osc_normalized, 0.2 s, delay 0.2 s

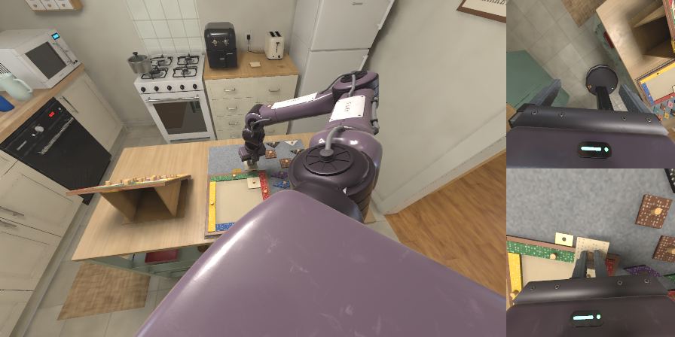R 387 -496 89, 15 -10 -98, -57 -82 0, 13. L 510 222 452, 0 0 -100, 0 -100 0, 110. Base. Head -57 52. Camera 95 -65 719, 33 -51 -79, -84 -54 0

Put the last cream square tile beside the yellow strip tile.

[0.113, 0.297, -0.024, 0.000, 0.000, 0.000, 0.86, 0.000, 0.000, 0.000, 0.000, 0.000, 0.000, -1.00, 0.000, 0.000, 0.000, 0.000, 0.000]
